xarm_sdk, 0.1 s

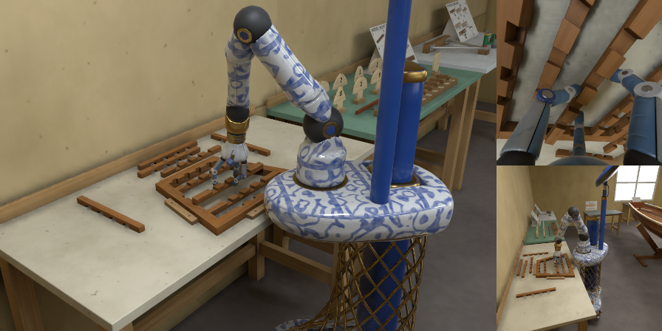R 294 -189 41, 8 -7 -99, 67 -73 10, 61, tips 0 -5 145, 48 28 146, -48 28 146. Base. Camera 472 1311 791, -14 -90 -42, -99 16 -1
arm.set_servo_cartesian([293.8, -189.4, 40.6, 174.1, -0.5, 42.7])
arm.set_gripper_position(366)
arm.move_thumb(0.0, -5.1, 145.0)
arm.move_index(47.8, 27.7, 146.2)
arm.move_middle(-48.0, 27.7, 146.1)
base.move(0.0, 0.0, 0.0)

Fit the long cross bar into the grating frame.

arm.set_servo_cartesian([293.6, -190.2, 39.6, 174.0, -0.5, 42.7])
arm.set_gripper_position(276)
arm.move_thumb(0.0, 5.5, 138.8)
arm.move_index(42.6, 18.9, 146.0)
arm.move_middle(-42.3, 18.5, 146.0)
base.move(-0.1, -0.2, 0.0)
